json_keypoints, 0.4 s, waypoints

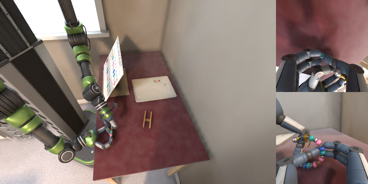R 428 -107 42, 92 38 -2, 38 -92 -3, 6, tips 0 -12 129, 12 11 130, -12 10 130. L 389 -53 26, 26 -17 -95, 88 -37 31, 3, tips 0 11 130, 12 -11 131, -12 -7 130. Base. Camera 625 -303 732, -20 61 -77, 94 35 2
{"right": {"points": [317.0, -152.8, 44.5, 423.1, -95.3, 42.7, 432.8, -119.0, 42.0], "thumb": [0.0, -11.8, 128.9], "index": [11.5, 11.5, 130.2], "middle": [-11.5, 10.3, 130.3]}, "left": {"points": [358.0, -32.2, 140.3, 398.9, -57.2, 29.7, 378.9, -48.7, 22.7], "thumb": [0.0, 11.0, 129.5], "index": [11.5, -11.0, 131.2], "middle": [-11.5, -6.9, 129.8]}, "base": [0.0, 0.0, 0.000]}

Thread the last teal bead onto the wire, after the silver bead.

{"right": {"points": [317.2, -153.1, 44.5, 424.3, -98.2, 42.6, 431.9, -116.7, 42.0], "thumb": [0.0, -9.3, 128.0], "index": [11.5, 8.0, 127.8], "middle": [-11.5, 8.8, 128.9]}, "left": {"points": [358.1, -32.3, 139.8, 397.8, -56.9, 28.8, 380.3, -49.4, 22.7], "thumb": [0.0, 9.2, 128.8], "index": [11.5, -6.1, 128.4], "middle": [-11.5, -6.8, 129.9]}, "base": [0.0, 0.1, 0.000]}
